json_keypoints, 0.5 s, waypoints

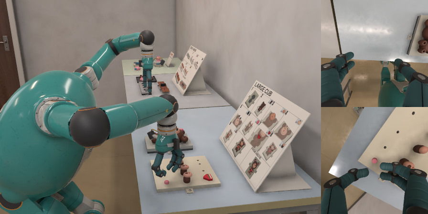R 434 -284 55, 1 1 -100, 70 72 1, 22, tips 0 -20 129, 12 19 131, -12 19 131. L 386 293 194, 0 0 -100, 9 -100 0, 94, tips 0 56 146, 12 -55 147, -12 -55 147. Base. Camera 371 -1196 596, 4 95 -32, 100 -5 -2
{"right": {"points": [432.9, -285.2, 174.9, 419.3, -299.1, 54.6, 448.5, -269.2, 55.1], "thumb": [0.0, -20.1, 129.4], "index": [11.5, 19.1, 131.1], "middle": [-11.5, 18.6, 130.8]}, "left": {"points": [385.0, 292.9, 314.2, 390.8, 236.0, 194.3, 380.3, 349.6, 194.1], "thumb": [0.0, 56.0, 145.5], "index": [11.5, -55.1, 147.0], "middle": [-11.5, -55.1, 147.1]}, "base": [0.0, 0.0, 0.000]}

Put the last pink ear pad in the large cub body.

{"right": {"points": [432.5, -284.4, 137.0, 418.9, -298.7, 16.7, 448.4, -268.4, 17.2], "thumb": [0.0, -20.0, 130.1], "middle": [-11.5, 18.7, 130.7]}, "left": {"points": [385.0, 292.7, 314.2, 390.8, 235.6, 194.3, 380.3, 349.6, 194.2], "thumb": [0.0, 56.8, 145.5], "index": [11.5, -55.5, 146.9], "middle": [-11.5, -55.0, 146.8]}, "base": [0.2, 0.1, 0.000]}
